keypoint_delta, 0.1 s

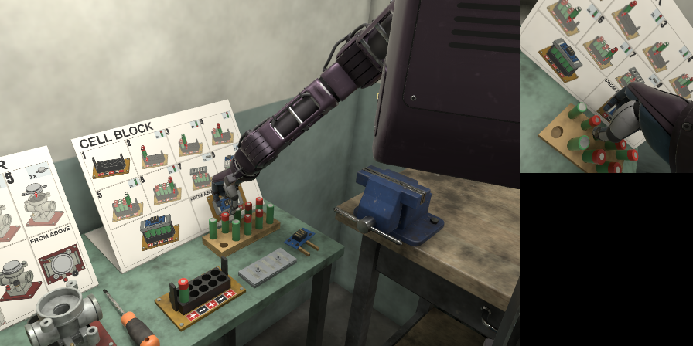R -70 525 828, 0 100 0, -72 0 69, 21, tips 12 16 105, 12 62 106, 5 37 62, -8 34 55, -18 33 50. Camera 1415, 1 47 89, 100 -2 0

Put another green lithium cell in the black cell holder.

R500502500496500503502500496t500499500i500499500m500500500r500500499l500500499
